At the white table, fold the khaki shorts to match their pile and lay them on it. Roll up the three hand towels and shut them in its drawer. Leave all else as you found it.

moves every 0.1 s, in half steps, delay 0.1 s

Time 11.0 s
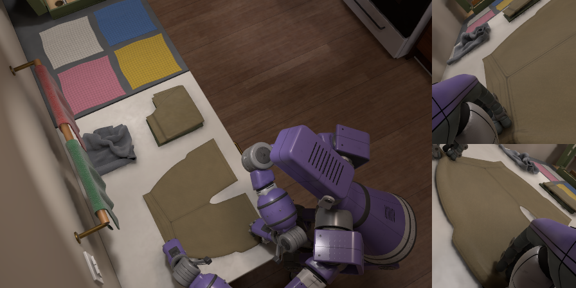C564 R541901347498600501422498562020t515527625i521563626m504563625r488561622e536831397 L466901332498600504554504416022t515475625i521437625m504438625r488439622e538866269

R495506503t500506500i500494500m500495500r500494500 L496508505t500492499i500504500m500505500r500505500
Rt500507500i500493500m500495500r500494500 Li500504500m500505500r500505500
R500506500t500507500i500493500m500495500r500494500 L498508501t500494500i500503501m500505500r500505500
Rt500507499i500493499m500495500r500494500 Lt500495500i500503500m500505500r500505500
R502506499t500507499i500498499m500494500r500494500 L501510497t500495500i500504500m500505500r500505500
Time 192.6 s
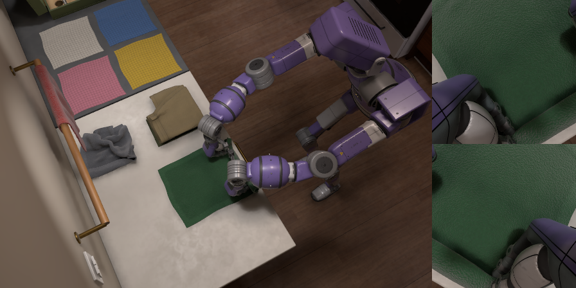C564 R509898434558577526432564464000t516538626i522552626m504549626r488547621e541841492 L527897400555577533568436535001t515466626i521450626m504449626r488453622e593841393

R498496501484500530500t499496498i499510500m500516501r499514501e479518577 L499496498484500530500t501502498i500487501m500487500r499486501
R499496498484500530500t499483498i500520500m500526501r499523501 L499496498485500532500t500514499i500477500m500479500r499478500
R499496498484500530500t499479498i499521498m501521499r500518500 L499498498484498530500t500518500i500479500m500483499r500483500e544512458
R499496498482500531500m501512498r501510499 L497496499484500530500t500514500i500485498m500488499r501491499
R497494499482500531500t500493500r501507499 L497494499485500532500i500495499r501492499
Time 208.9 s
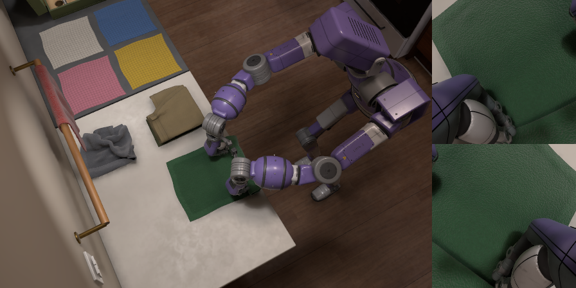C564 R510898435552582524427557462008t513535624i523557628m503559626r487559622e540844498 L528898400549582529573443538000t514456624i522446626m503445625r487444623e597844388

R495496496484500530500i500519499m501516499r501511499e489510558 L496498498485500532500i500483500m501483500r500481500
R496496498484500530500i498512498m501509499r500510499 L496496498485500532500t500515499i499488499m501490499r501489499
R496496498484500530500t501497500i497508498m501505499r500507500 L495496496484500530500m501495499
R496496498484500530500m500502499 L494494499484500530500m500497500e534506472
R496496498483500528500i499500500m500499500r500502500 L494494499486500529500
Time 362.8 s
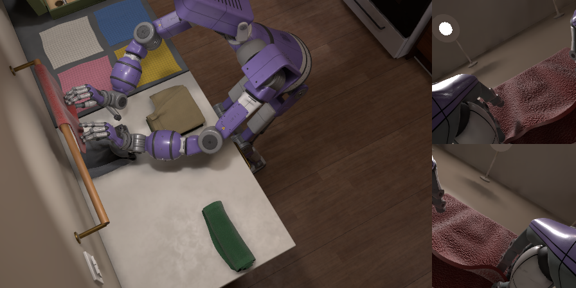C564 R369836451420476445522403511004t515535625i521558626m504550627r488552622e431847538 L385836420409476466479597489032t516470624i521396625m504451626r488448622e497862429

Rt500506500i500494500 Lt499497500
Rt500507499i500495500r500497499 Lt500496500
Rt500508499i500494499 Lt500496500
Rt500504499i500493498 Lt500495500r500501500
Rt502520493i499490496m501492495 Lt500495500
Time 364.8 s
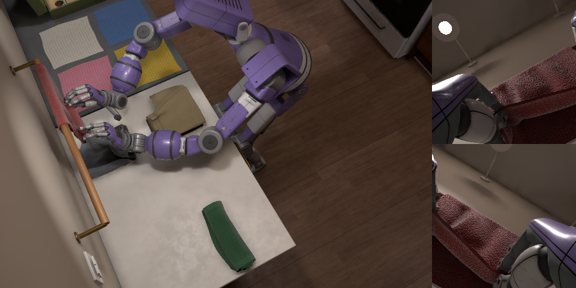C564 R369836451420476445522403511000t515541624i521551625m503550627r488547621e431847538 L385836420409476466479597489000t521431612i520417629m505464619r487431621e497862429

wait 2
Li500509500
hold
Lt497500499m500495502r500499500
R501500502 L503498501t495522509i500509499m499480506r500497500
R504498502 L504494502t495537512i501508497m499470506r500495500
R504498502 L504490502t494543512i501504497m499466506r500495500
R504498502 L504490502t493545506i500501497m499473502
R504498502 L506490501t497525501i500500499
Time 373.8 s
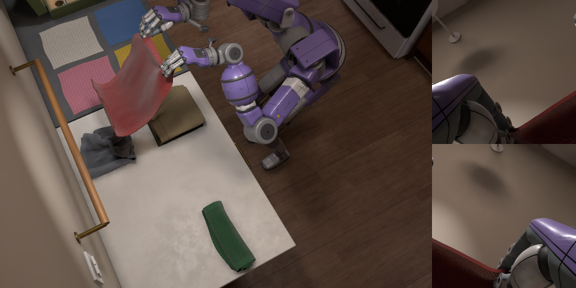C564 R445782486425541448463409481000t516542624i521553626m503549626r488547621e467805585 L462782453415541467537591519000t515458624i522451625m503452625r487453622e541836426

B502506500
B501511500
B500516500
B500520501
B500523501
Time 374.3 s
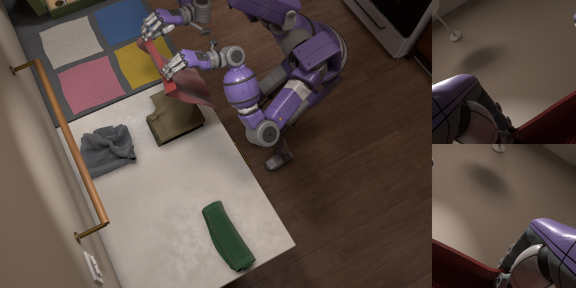C564 R446782479425541448463409481000t516542624i521553626m503549626r488547621e470805579 L464782446415542467537591519000t515458624i522451625m503452625r487453622e544836420

B499527500
B499530500
B500533500
B500535501
B500536501
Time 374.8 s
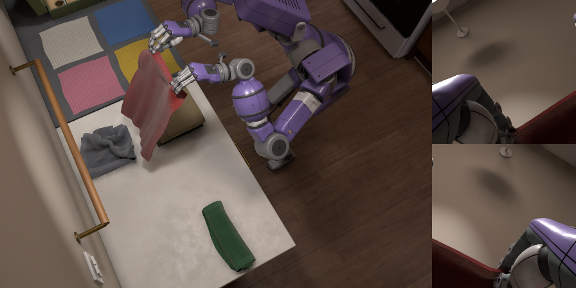C564 R453782466425541448463409481000t516542624i521553626m503549626r488547621e478805565 L471782433415542467537591520000t515458624i522451625m503452625r487453622e552836405

B500538501
B500538500
B500538500
B500536500
B501535501
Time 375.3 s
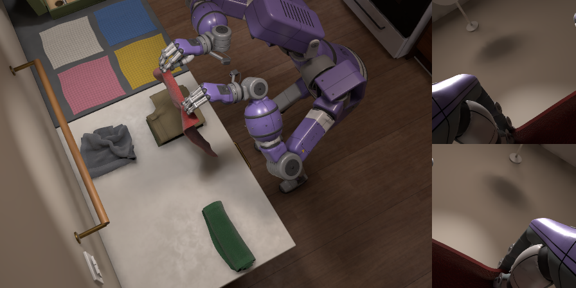C564 R463782448425542448463409480000t516542624i521553626m503549626r488547621e487805547 L480782415415542467537591520000t515458624i522451625m503452625r487453622e562836388

B500533501
B500530500
B500527500
B500524500
B500520500
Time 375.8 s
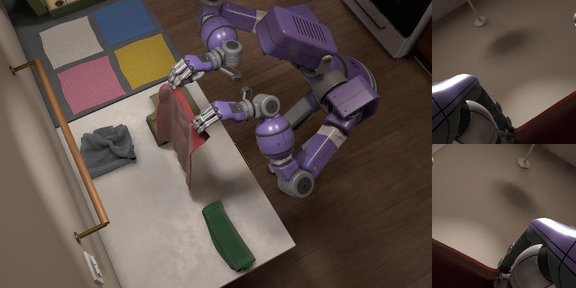C564 R471782433425542448463409480000t516542624i521553626m503549626r488547621e495805533 L488782400415542467537591520000t515458624i522451625m503452625r487453622e569836373

B500515500
B500511501
B500506501
hold
hold
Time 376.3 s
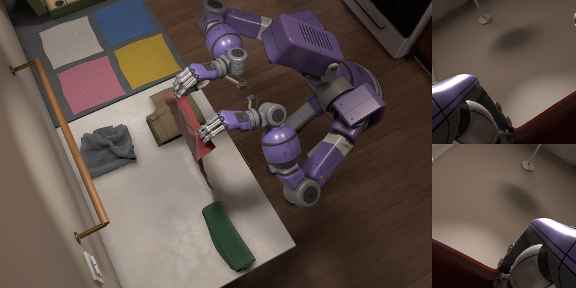C564 R474782427425542448463409480000t516542624i521553626m503549626r488547621e497805528 L492782394415542467537591520000t515458624i522451625m503452625r487453622e572836369

hold
hold
hold
R500500500 L500500500
hold
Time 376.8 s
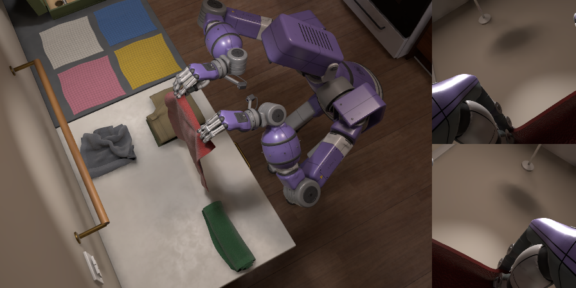C564 R474782428425542448463409480000t516542624i521553626m503549626r488547621e497805528 L491782395415542467537591520000t515458624i522451625m503452625r487453622e572836369

hold
hold
hold
hold
hold
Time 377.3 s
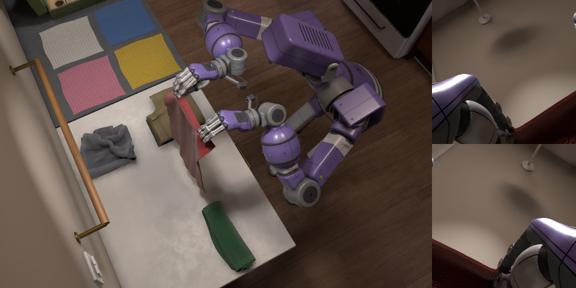C564 R474782428425542448463409480000t516542624i521553626m503549626r488547621e497805528 L491782395415542467537591520000t515458624i522451625m503452625r487453622e572836369

hold
hold
hold
hold
hold
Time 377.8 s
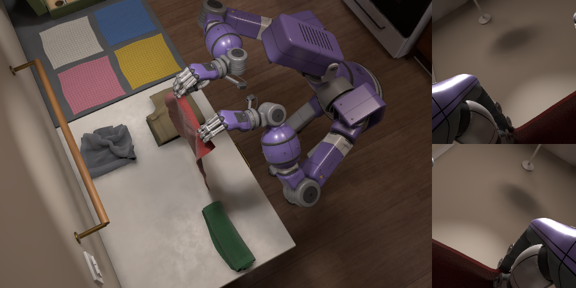C564 R474782428425542448463409480000t516542624i521553626m503549626r488547621e497805528 L491782395415542467537591520000t515458624i522451625m503452625r487453622e572836369

hold
hold
hold
hold
hold
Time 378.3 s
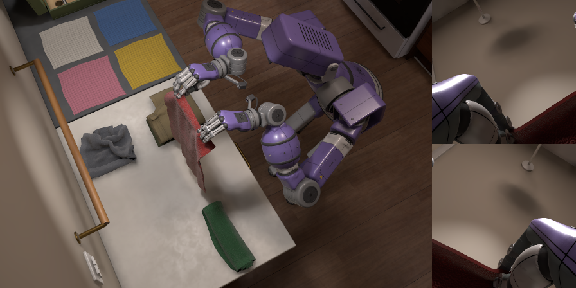C564 R474782428425542448463409480000t516542624i521553626m503549626r488547621e497805528 L491782395415542467537591520000t515458624i522450625m503452625r487453622e572836369

hold
hold
hold
hold
hold
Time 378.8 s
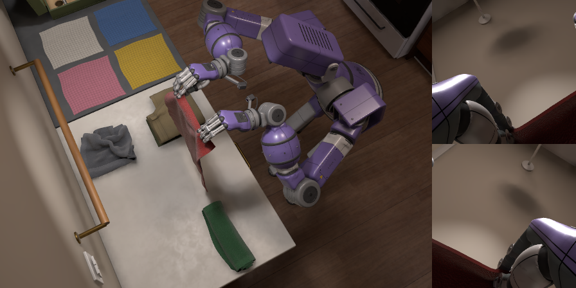C564 R474782428425542448463409480000t516542624i521553626m503549626r488547621e497805528 L491782395415542467537591520000t515457624i522450625m503452625r487453622e572836369

hold
hold
hold
hold
hold
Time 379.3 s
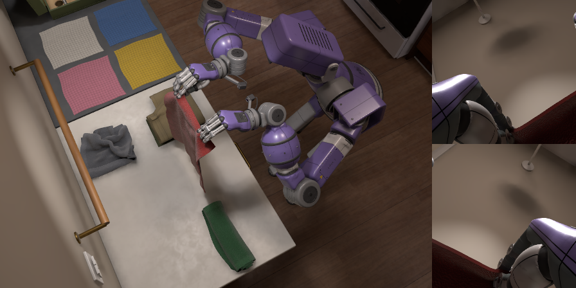C564 R474782428425542448463409480000t516542624i521553626m503549626r488547621e497805528 L491782395415542467537591520000t515457624i522450625m503452625r487453622e572836369

hold
hold
hold
hold
hold
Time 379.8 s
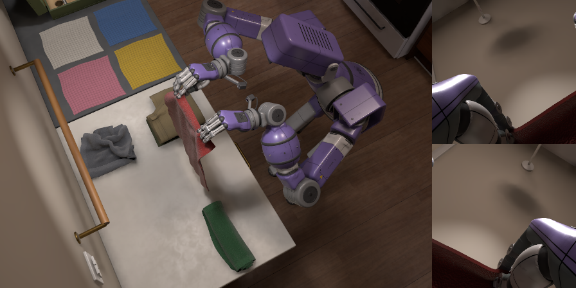C564 R474782428425542448463409480000t516542624i521553626m503549626r488547621e497805528 L491782395415542467537591520000t515457624i522450625m503452625r487453622e572836369

hold
hold
R489500495 L488500493
R476502490 L477502487
R463506481501500497500 L463506481502500499500
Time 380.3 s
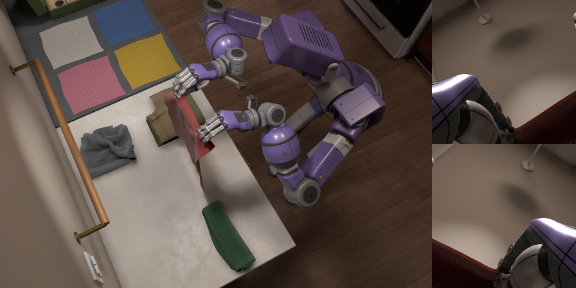C564 R472782427425542448463409480000t516542624i521553626m503549626r488547621e497805527 L490782394415542467537591520000t515457624i522450625m503452625r487453622e571836370

R454508478502500496500 L454508478502500496500
R447508475e498502482 L447508475
R443508473502502499500e497502478 L443508473501502497500
R442510471501502497500e497502478 L442510471
R441512470502500496500e497506473 L440512468501500497500
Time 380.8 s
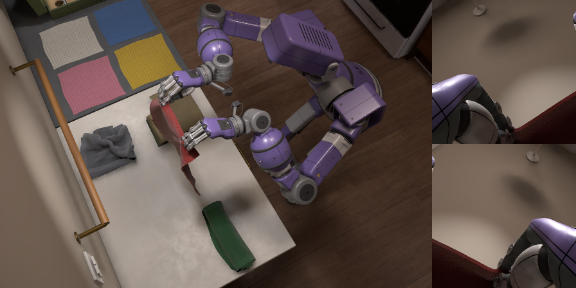C564 R459784421426544449461410479000t516542624i521553626m503549626r488547621e496807522 L476784388416544468539590521000t515457624i522450625m503452625r487453622e568836372

R445510472e498504475 L442510471502500499500
R445512472501500497500e497508471 L442510471502500499500
R442512471e498508468 L442512471501500497500
R444510470502500499500 L444512470501500497500
R444514470502500499500 L444516470
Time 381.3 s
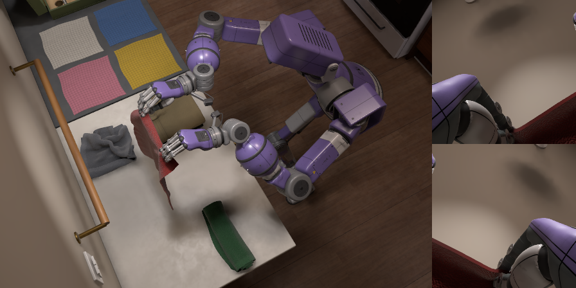C564 R444788413427547450458412478000t516543624i521553626m503549626r488547621e495808514 L461788380418547468542588522000t515457624i522450626m503452625r487453622e564834376

R444516470 L444516470502500499500
R444516470499500498500 L444516470
R445516472501500497500e504502459 L444516470502500499500e481478518
R445518472e505500453 L444518470
R447520471e508504454 L446520469
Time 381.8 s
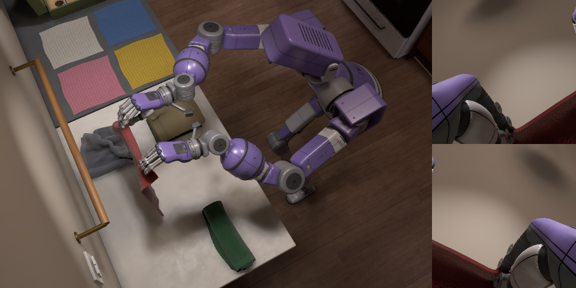C564 R428792405428549451457413477000t516543624i521553626m503549626r488547621e496810503 L445792372418548469543587523000t515457624i522450626m503452625r487453622e558830381

R445522472500500500500 L445520472502500499500
R445522472 L445522472
R452516475 L453516476
R462514480499500498500 L464516478
R473510485 L474510486500500500500
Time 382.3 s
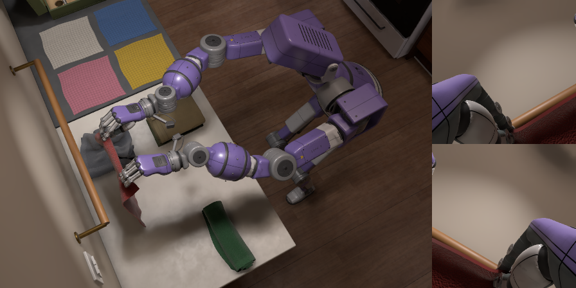C564 R414798397429549451456413477000t516543624i521553626m503549626r488547621e499812488 L431798364419549469544587523000t515457624i522450626m503452625r487453622e551822391

R483508490500500500500 L483508492
R492504496 L492502496
L498502497
hold
R500500500 L500500500
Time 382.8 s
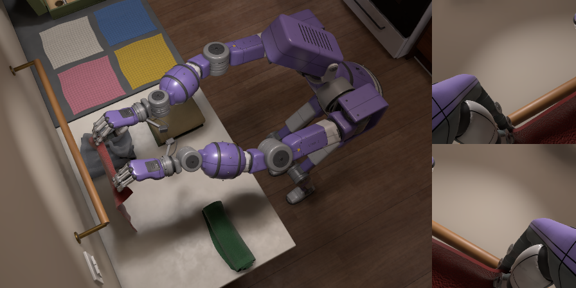C564 R411799396429549451456413477000t516543624i521553626m503549626r488547621e501812484 L428799363419549469544587523000t515457624i522450626m503452625r487453622e549819394

hold
hold
hold
hold
R508510504 L508510504
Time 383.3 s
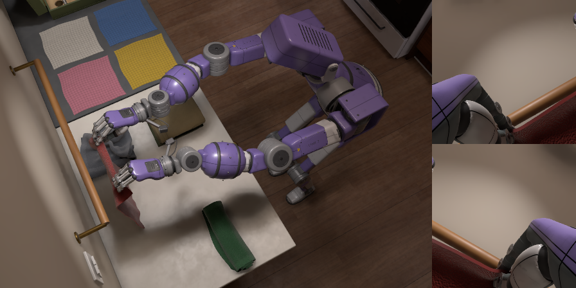C564 R411799396429549451456413477000t516543624i521553626m503549626r488547621e501812484 L428799363419549469544587523000t515457624i522450626m503452625r487453622e549819394

R517522510 L517524508
R526538514 L528538513
R534544518e480530552 L534544518
R540552524502500499500e481530558 L541552521
R543552524e486532555 L544552523
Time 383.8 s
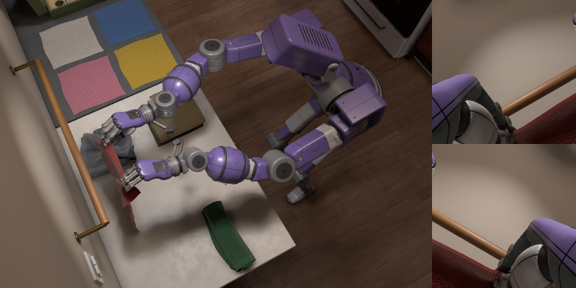C564 R418807399428549451456413477000t516543624i521553626m503549626r488547621e496819496 L435807366419549469544587523000t515457624i522450626m503452625r487453622e555835386

R546560525e490538553 L546558525501500497500
R546556525501500497500 L546556525
R546556525 L544556523501500497500
R546556525 L547556524e542552484
R546556525502500499500 L547556524501500497500
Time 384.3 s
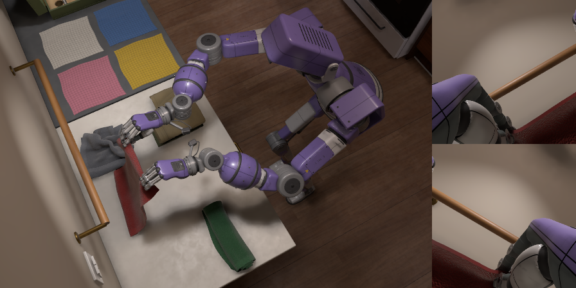C564 R430822406429551451455414477000t516543624i521553626m503549626r488547621e495829509 L447822373419550469545586524000t515457624i522450626m503452625r487453622e566852381

R546556525 L547558524
R544556523501500497500e503526534 L544556523503500498500
R544556523 L544556523
R546558525502500496500 L544558523501500497500
R544556523 L544556523
